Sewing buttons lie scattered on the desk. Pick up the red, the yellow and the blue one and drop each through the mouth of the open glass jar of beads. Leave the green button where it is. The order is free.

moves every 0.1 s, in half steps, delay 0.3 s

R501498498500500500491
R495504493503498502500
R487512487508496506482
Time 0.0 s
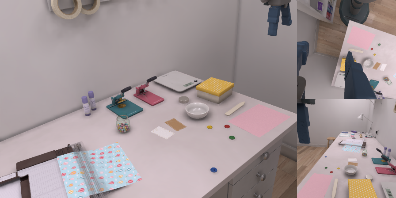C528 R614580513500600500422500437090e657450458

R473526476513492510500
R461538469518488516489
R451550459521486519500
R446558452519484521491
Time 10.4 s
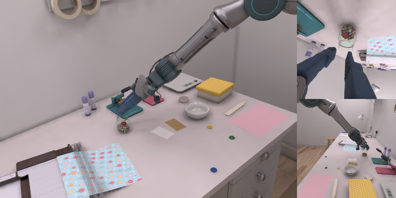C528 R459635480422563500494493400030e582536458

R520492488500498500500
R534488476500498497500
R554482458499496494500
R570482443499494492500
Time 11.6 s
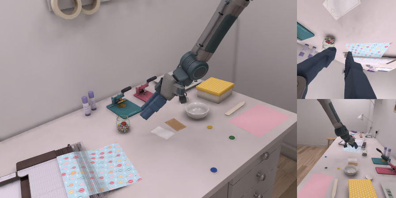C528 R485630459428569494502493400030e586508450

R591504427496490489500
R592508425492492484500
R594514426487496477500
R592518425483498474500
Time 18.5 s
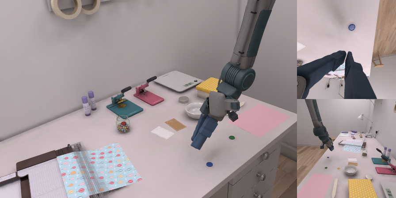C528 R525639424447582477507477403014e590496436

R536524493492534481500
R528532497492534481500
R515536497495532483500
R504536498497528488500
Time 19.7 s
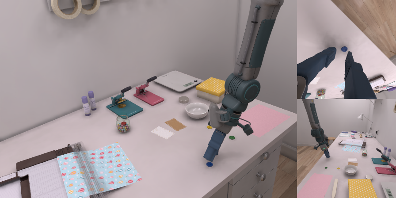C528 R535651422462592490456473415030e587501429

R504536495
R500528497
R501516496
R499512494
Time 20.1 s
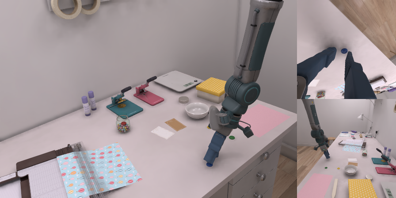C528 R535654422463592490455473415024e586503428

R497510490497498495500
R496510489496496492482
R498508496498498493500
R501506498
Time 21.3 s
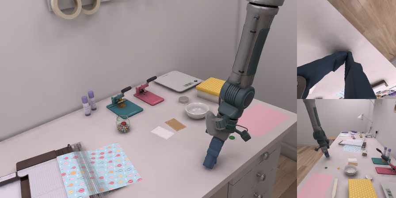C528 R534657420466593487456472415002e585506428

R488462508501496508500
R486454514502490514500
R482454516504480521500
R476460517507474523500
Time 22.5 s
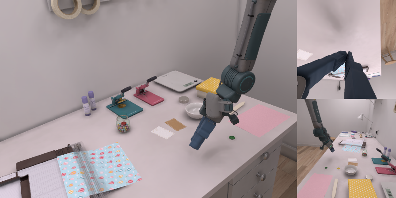C528 R523642428444581483493475403002e589499436

R426472561514496524500
R420474569509504517500
R417480569504508511500
R417484572501510506500
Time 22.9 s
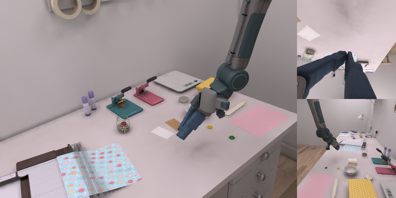C528 R512636437432572486509489401002e588501441

R417490572499510502500
R417492572499512502500
R419496571499510502500
R417500572499510504500
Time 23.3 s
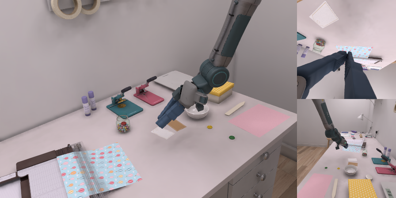C528 R495633451425566491506493400002e587506448

R416502574499508504500
R419506571499508504500
R429508564499508504500
R441508552502508504500
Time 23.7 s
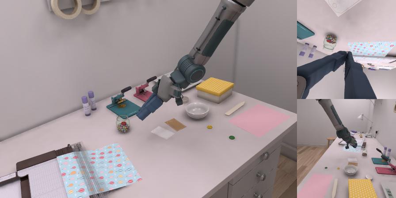C528 R477632466424565495500492400002e584516453

R457506538
R473502525502504504500
R490500513500504503500
hold
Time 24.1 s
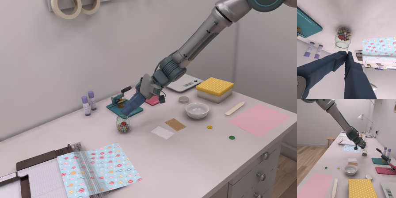C528 R462635478423564498496492400002e582532458

hold
hold
hold
hold
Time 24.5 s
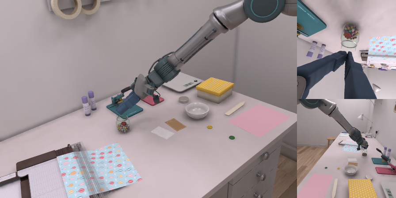C528 R458635482422563500494493400002e582538459

R507496495
hold
R507496495
hold
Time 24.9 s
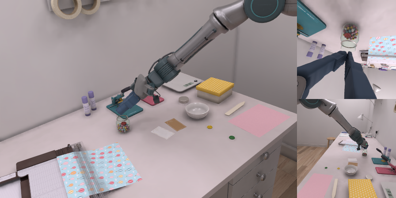C528 R458635482422563501493493400002e582538459

hold
hold
hold
hold
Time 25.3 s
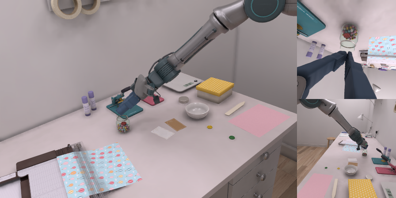C528 R458635481422563501493493400002e582537459

hold
hold
R506496499500500500524
hold
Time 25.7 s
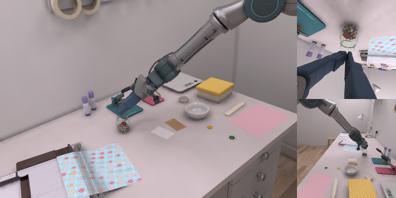C528 R458635481422563501493493400002e582537459

hold
hold
hold
hold
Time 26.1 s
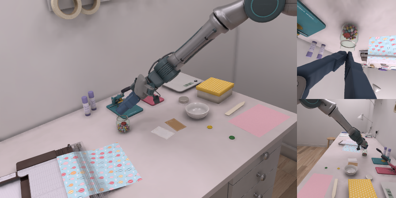C528 R458635482422563501493493400002e582537459

hold
R507496498
hold
hold
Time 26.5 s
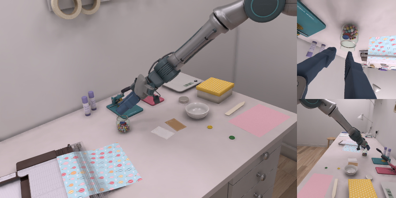C528 R458635482422563501493493400030e582538459

hold
hold
hold
hold
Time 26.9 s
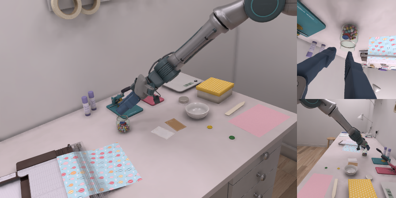C528 R458635482422563501493493400030e582537459

R506496499
hold
hold
hold
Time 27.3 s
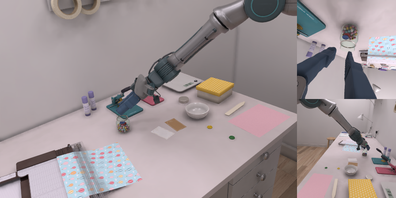C528 R458635482422563501493493400030e582537459

hold
hold
hold
hold
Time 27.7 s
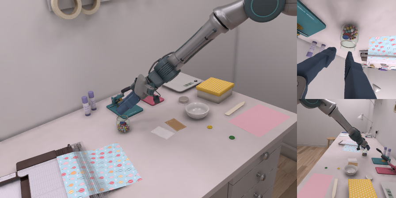C528 R458635482422563501493493400030e582537459

hold
R508494499
R520492498
R537488496500500497500
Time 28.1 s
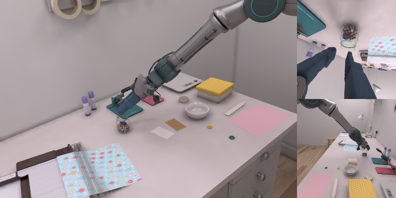C528 R458635482422563501493493400030e582537459

R559484493499500494500
R577480492499500492500
R596482492499500492500
R604484491500502490500
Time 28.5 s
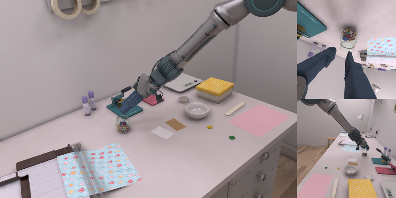C528 R462634481423564501493493400030e582534459

R610488490
R610490490499502494500
R611494491
R610494490500502497500
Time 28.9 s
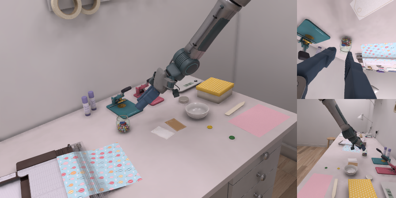C528 R480631480427568501492493401030e586517460

R610498490498504493500
R610502490494504488500
R610508490490508484500
R610512490485512480500
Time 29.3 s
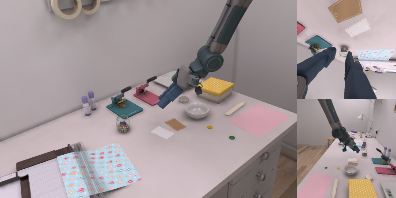C528 R502630479428569502490493401030e592504461

R603516489479514478500
R596520492476516479500
R586524491475520477500
R579528491476520476500
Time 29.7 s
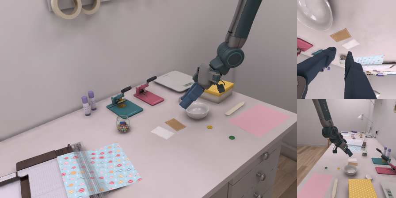C528 R523632477436577501482487402030e597495462

R567534492479520475500
R559542493480520477500
R545548495485518478500
R530550498489514481500
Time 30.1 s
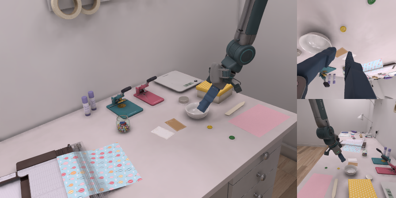C528 R540638476448585495467475409030e600492465

R514542498494508488500
R504532498497502495500
R501516498
hold
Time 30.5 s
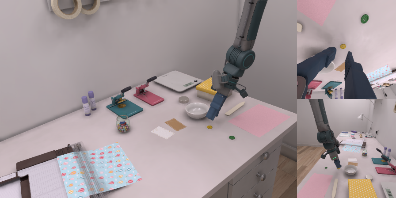C528 R547648475460591492453472416030e598497468

hold
hold
hold
hold
R500498500
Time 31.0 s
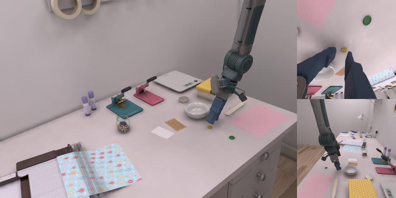C528 R547651475461592491453472416030e596501469

hold
hold
R501498498
hold
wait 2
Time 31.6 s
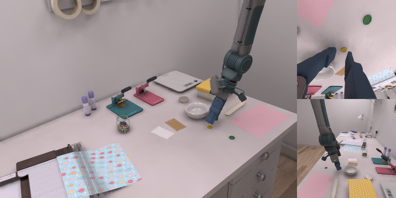C528 R547651475461592491453472416030e596501469

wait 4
R502512501500500500488
R502526501
R502534501
R500528500
R501516496
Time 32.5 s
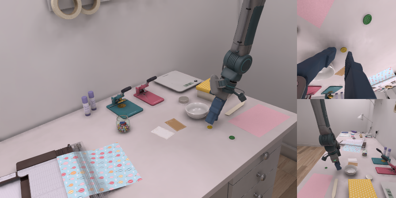C528 R546652475461592491453472416030e596501469

R498512493
R496510489497498495500
R494510488495496491482
R496508492496498492500
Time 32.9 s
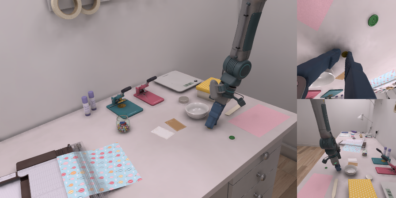C528 R546656475461592491453472417018e594506470

hold
R501506498
R503498500
hold
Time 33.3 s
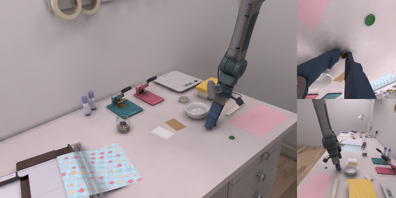C528 R545657474466593488453472417015e594506469

hold
hold
hold
R500484500
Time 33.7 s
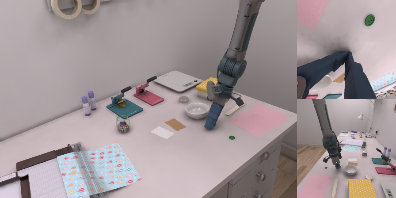C528 R546657474466593488452472417002e594506469

R494470501502498504500
R489452501503496510500
R487446500504492514500
R479440501508486522500
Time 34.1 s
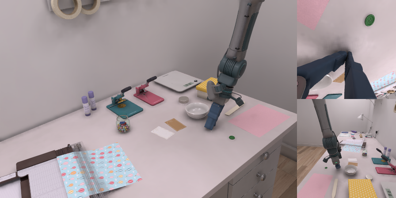C528 R545656474466593488452472417002e594506469

R472440503515482527500
R463440504519482528500
R458444505523482526500
R449446506526482525500
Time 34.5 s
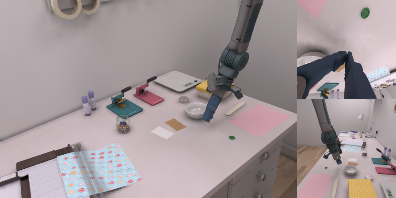C528 R542646474458590489460471413002e597498468

R443448508527482524500
R430450508527484524500
R416454510525486523500
R404458508518490519500
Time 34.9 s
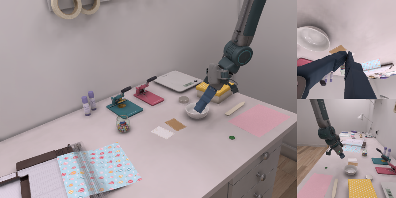C528 R533635475443582496476479405002e599493465

R399466509510494516500
R396476509504496511500
R394486508501496506500
R393494510
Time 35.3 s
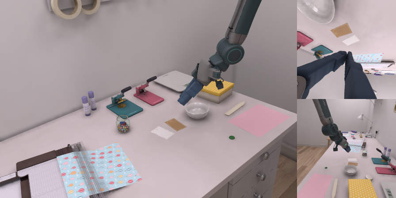C528 R517626477432573502488492401002e598493461

R393500510500498503500
R394510508499498504500
R397518508498498506500
R401526509498498506500
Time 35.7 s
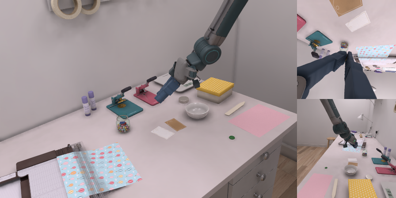C528 R495624479429570501491493401002e593501459

R407530511
R421534509502500504500
R438532507
R461524505
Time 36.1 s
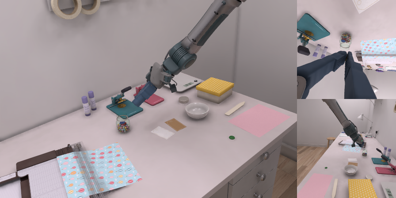C528 R473627480427569499494492401002e586517459

R476514504502502504500
R492506504
hold
R506498499500500500500
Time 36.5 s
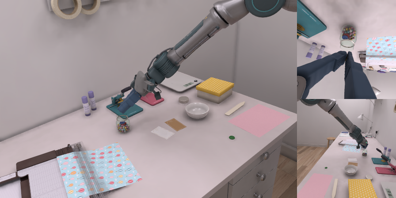C528 R459634481426568499494493400002e582535459

hold
hold
hold
hold
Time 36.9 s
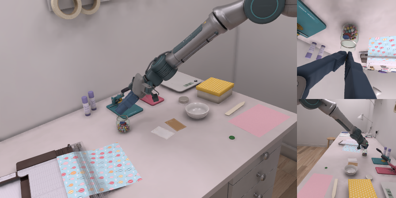C528 R457635482425567500493493400002e581539458

hold
R508496499
hold
hold
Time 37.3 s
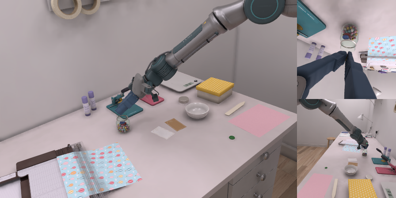C528 R457635482426567500494493400002e581539458

R508496499
hold
hold
hold
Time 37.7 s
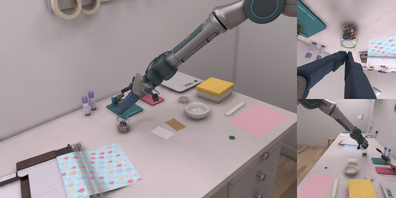C528 R458635482426567500494493400002e581538458

hold
hold
hold
hold
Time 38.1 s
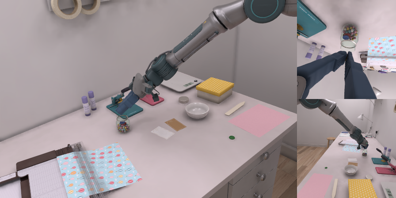C528 R458635482426567500494493400002e582538459

hold
hold
hold
hold
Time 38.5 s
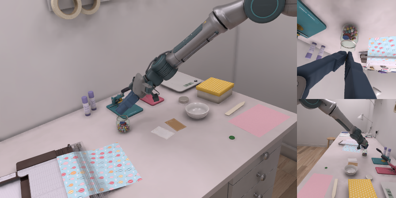C528 R458635482426567500494493400002e582538459

R506496499500500500524
hold
hold
hold
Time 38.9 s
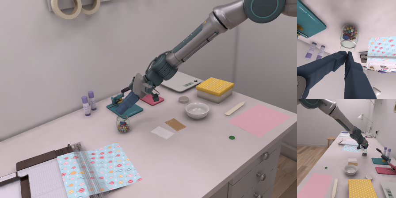C528 R458635482426567500494493400002e582538459

hold
hold
R507488498
R511472496
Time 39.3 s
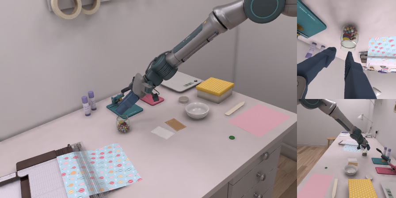C528 R458635482426567500494493400030e582538459

R522448495500500497500
R541426489499500494500
R561416484496500492500
R575418480496500489500
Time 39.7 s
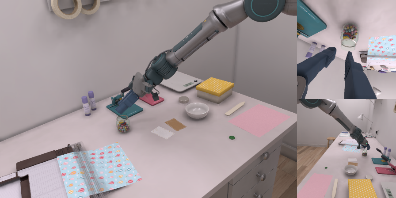C528 R458634482426567500493493400030e582536458

R573428481496500489500
R560442486
R540462491499500494500
R522482495
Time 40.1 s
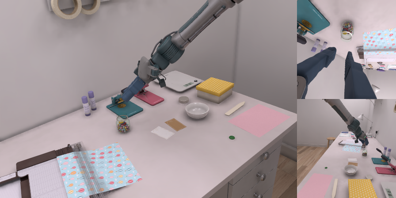C528 R467619479429570499493492401030e586515457

hold
hold
R506498499
hold
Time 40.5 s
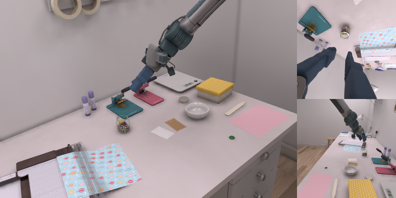C528 R475610478432573499492492401030e590503456

hold
hold
hold
hold
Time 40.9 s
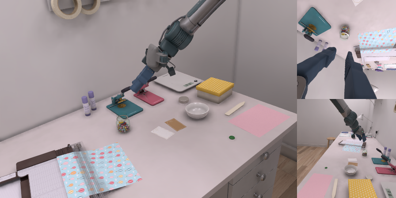C528 R475611477432573499492491401030e590503456

hold
hold
hold
hold
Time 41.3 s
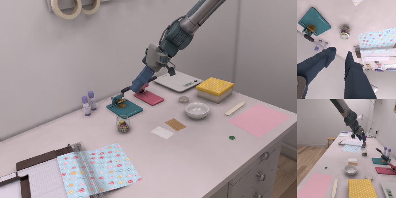C528 R475611477432573499492491401030e590503456

hold
hold
hold
hold
